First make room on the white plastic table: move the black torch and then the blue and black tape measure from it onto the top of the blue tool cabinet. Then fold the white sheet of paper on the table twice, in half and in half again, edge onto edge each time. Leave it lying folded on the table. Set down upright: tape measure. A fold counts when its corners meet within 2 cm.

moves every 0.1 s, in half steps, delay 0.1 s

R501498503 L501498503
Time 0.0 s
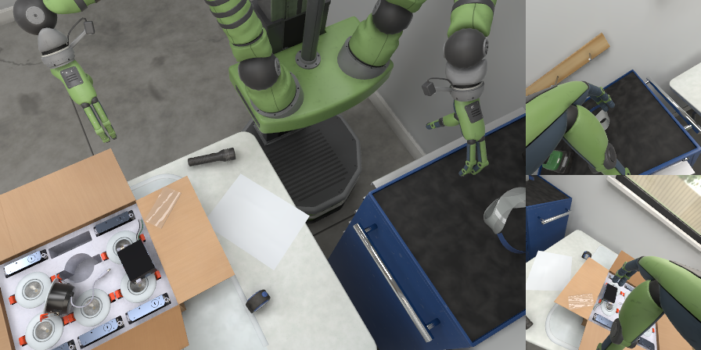C565 R400710385500600500546500411118t515472641i523610644m506610644e460652463 L608718366500600500454500589118t515527641i523390644m506390644e622648481

R502494501 L501494503
R502484501e500486500 L501484503e500486500
R502468501e500468500 L502468501e500468500
R501452503e500452500 L502452501e500452500
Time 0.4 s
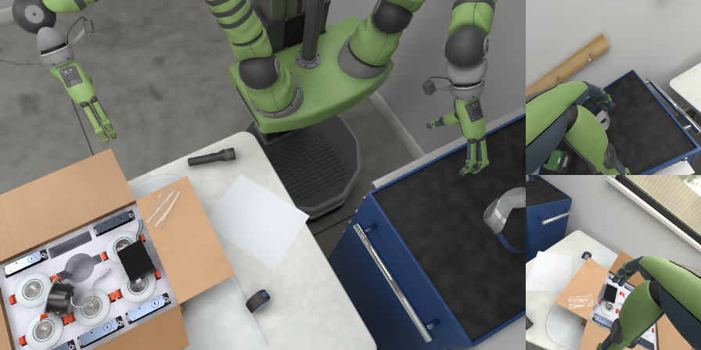C565 R400708384500600500546500411118t515472641i523610644m506610644e460652463 L608716366500600500454500589118t515527641i523390644m506390644e622648481

R501440503e500448500 L504442502e500448500
R501436503e500448500 L501438503e501448503
R502440501e500450500 L501442503e501450503
R503446503e500450500 L501448503e500450500
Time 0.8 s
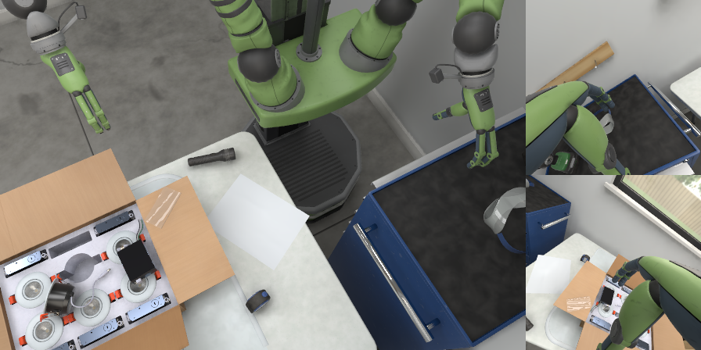C565 R400698385500600500546500411118t515472641i523610644m506610644e460643463 L608706366500600500454500589118t515527641i523390644m506390644e622639482

R503448503e502450501 L504450502e500450500
R501450503e500450500 L502450501e500450500
R501448503e500450500 L501448503e500450500
R502448501e500450500 L501450503e500450500
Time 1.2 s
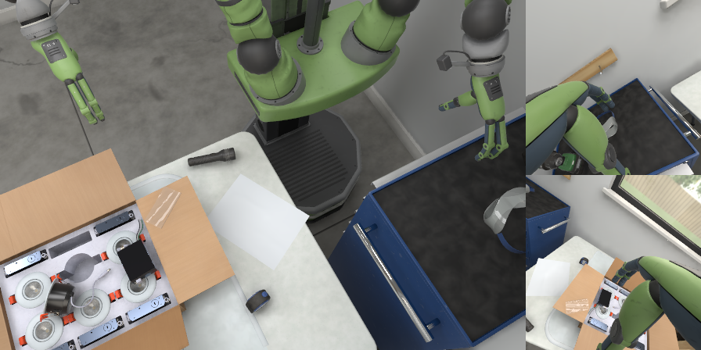C565 R400689385500600500546500411118t515472641i523610644m506610644e460634463 L608696366500600500454500589118t515527641i523390644m506390644e622630482

R501448503e500450500 L503450503e500450500
R501456503e500450500 L503456503e500450500
R501468503e500456500 L501470503e501456498
hold
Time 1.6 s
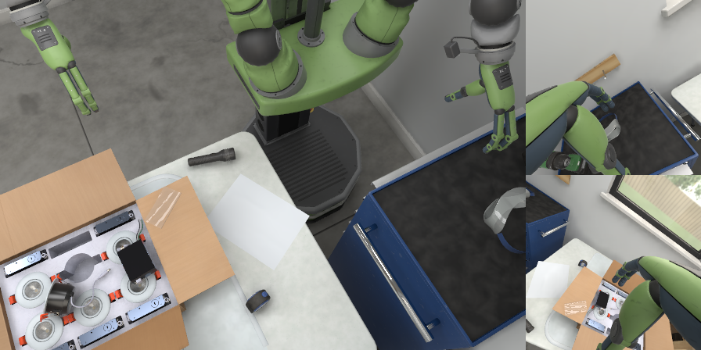C565 R400680385500600500546500411118t515472641i523610644m506610644e460624463 L608688366500600500454500589118t515527641i523390644m506390644e622620482

L502496501
hold
hold
hold
R510520506500502500500t500501500i500499500m500499500 L498508514498508499500
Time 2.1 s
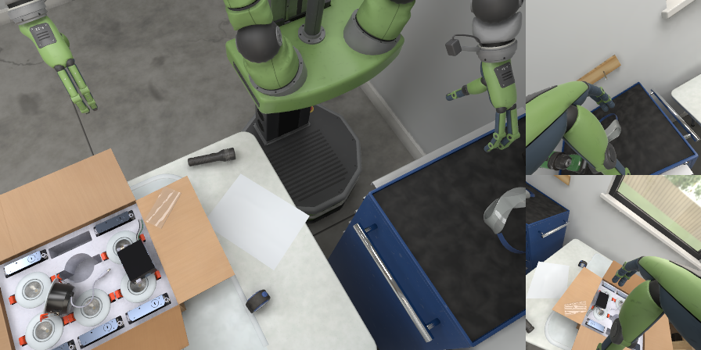C565 R400679385500600500546500411118t515472641i523610644m506610644e460621462 L608687366500600500454500589118t515527641i523390644m506390644e622617481

R521546511501504498500t500506502i500493500m500493500 L498520527496516498500
R534576516502508496500t500509502i500488500m500488500 L495532545495528496500
R540594518503510497500t500509501i500488500m500488500 L493540553495534496500
R546608521503510497500i500495500m500495500 L489546558494538493500
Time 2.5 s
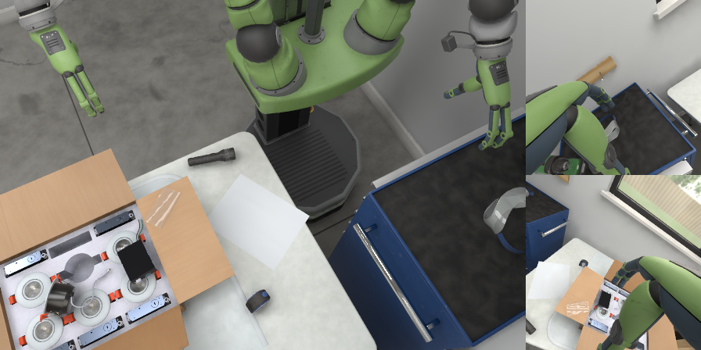C565 R402685385501600500545500411114t515476642i523605644m506606644e461621465 L608689368501600499459501591118t515527641i523390644m506390644e624617486

R547612521504510495500t500504501i500498500m500497500 L490548561493540495500
R547612521504510495500t500504501i500497500m500498500e510500513 L490548561493542495500
R547614521504512495500t500501501i500499500m500499500e505500504 L490548563495540496500
R546614519503512497500t500502500i500498500m500499500 L490552561496540494500
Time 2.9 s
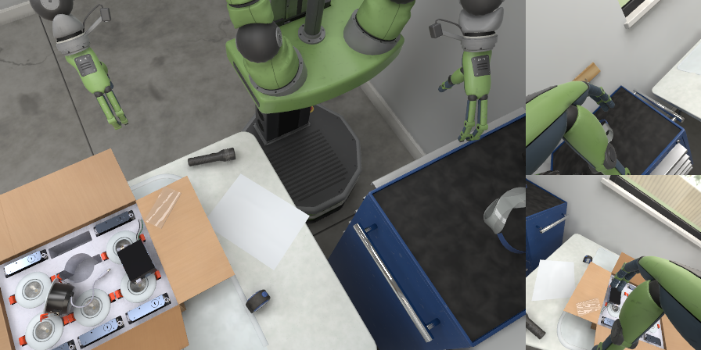C565 R412707389504600503538501407096t515485644i523596644m506596644e463622470 L606699380504600494486507599118t515527641i523390644m506390644e627617497

R548614520503512497500t500506501i500496500m500498500 L490554561496540494500
R546614519503510497500t500510501i500493500m500496500 L491560559493542495500
R548614520504510495500t499497501i500502500m500501500 L493568555493540495500
R546614519502510494500m500502500 L494580547495540496500
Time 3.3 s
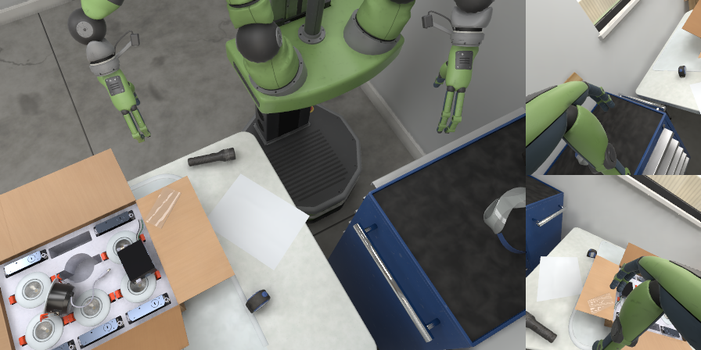C565 R420728393507600505531503405086t516492645i523591644m506594644e462622469 L604709390506599489512510599118t515527641i523390644m506390644e630618505

R546610521502510496500e463510481 L495588539496538494500
R538588518503508499500t500498499e466510484 L497578523497532497500
R531566515503504499500e470510488 L501564509497522497500
R523550512503502499500e472514495 L505552498497516497500
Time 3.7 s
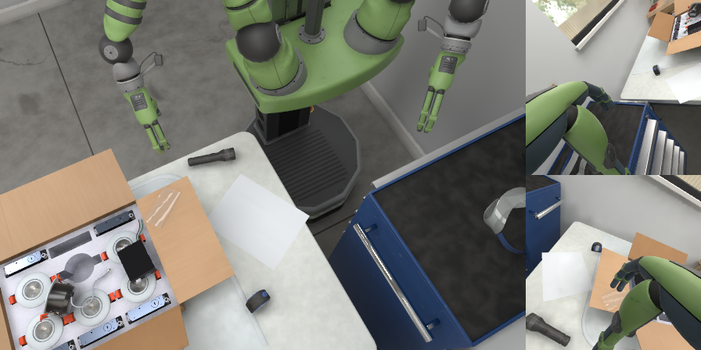C565 R428748396510599506525504403096t514485645i523595644m506596644e455624466 L603723398506599484536512592118t515527641i523390644m506390644e631618505

R520548510501502498500e470516499 L503550497497514497500
R521554513501504498500t501501500e463518496 L505556493498516499500
R524572514e444530499 L507576488498520499500
R526588517500504500500e422550512 L512596481497524497500
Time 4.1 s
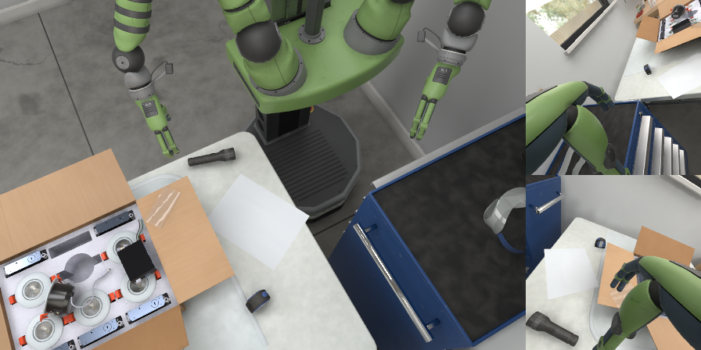C565 R432756398511599507524504403096t514485645i523595644m506596644e449627465 L604732397506598482544513589118t515527641i523390644m506390644e632619497

R519600516501504498500 L513610484495526496500
R510604517 L510612491495526496500
R509608521503502499500 L510616502495526496500
R512610524502502501500 L509616510495528496500
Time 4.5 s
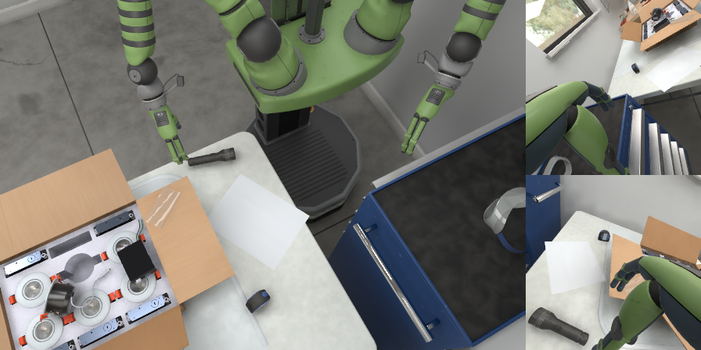C565 R436775401513599507521504402096t515485645i523595644m506596644e433639469 L606752394505598479558514580118t515527641i523390644m506390644e637623476

R519606527 L507618520497528497500
R524598527 L504618528497526497500
R524576525 L498618536497526497500
R518554518 L495618543495526496500
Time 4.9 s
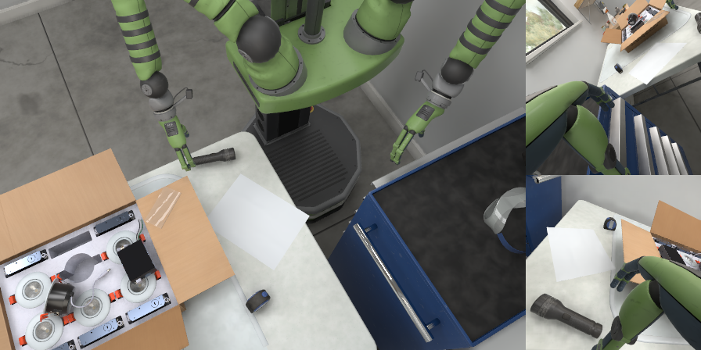C565 R439795406513599507520505402096t515485645i523595644m506596644e417659476 L606773396503597476572514568118t515527641i523390644m506390644e643635455

R513528512 L492612551495526496500
L491604555497522497500
L489582549497518497500
R500498500 L491560539499514497500
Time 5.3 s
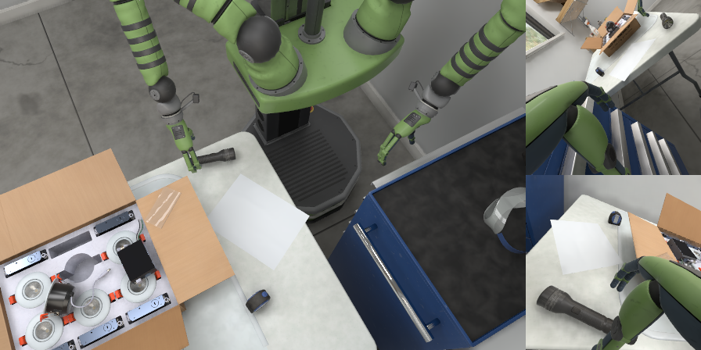C565 R441803408512599508520505402096t515485645i523595644m506596644e413668479 L605794404502596473582514556118t515527641i523390644m506390644e648651437

L495532524
hold
L501502503
hold
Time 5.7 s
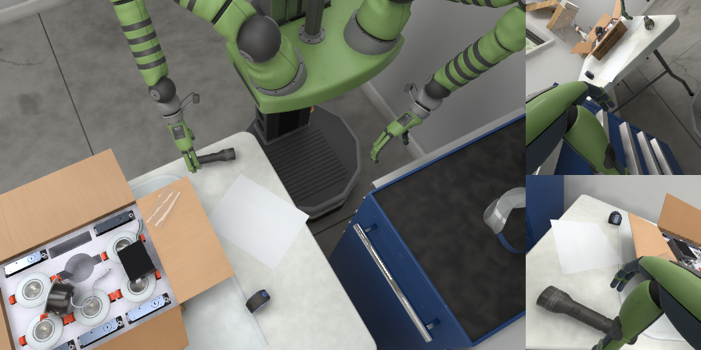C565 R441803408512599508520505402096t515485645i523595644m506596644e413668479 L604802409501596472585513550118t515527641i523390644m506390644e649660431

hold
hold
hold
R501498503 L501498503
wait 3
R512508503
R523520503500502500500
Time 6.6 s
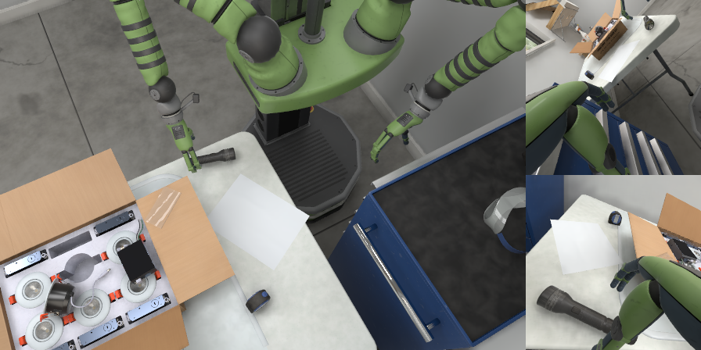C565 R441802408512599508520505402096t515485645i523595644m506596644e413668479 L604802409501596473585513550118t515527641i523390644m506390644e649660431

R533538503
R533550503500502500500
R538558507
R540560508e480600533
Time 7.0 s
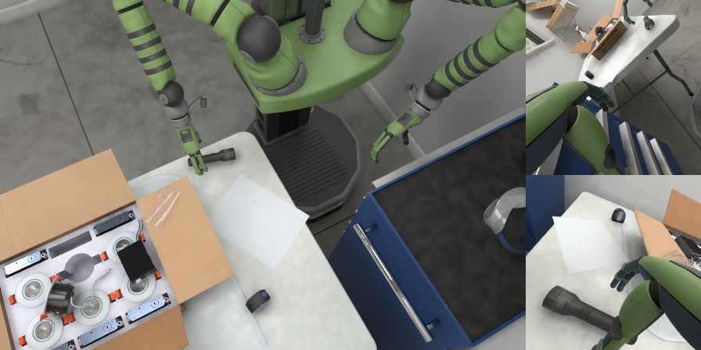C565 R447810408513599508519505402096t515485645i523595644m506596644e410677482 L604802409501596473585513550118t515527641i523390644m506390644e649660431

R533554509e486588529
R521542506e491564518
R507524503e494532504
Re497512501
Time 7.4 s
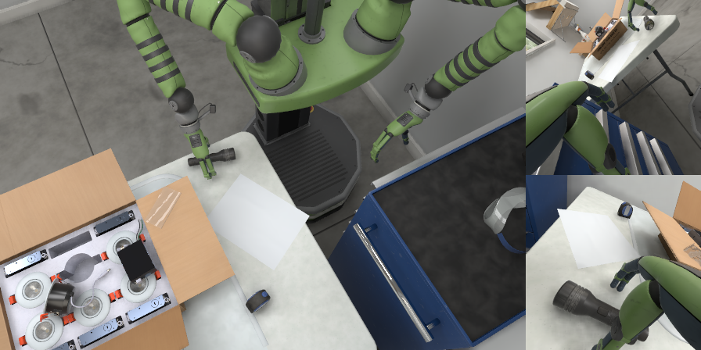C565 R452819409513599508519505402096t515485645i523595644m506596644e407693486 L604802410501596473585513550118t515527641i523390644m506390644e649660431

hold
hold
hold
Rt500501501i500497500m500497500
R502500501t500506498i500495500m500495500
